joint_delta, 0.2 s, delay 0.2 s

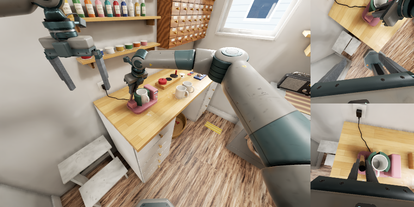R joints 101 7 -98 81 -92 62 -149, 713 134 179, 33 32 -89, 71 -71 1, 22. L joints 131 46 -104 110 122 -97 62, 498 248 351, 0 0 -100, 0 -100 0, 128. Torso joints 735. Camera 139 -1 568, 75 -2 -66, -3 -100 0

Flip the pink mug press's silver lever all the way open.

R496477508449519507468490 L499501500499500500499500
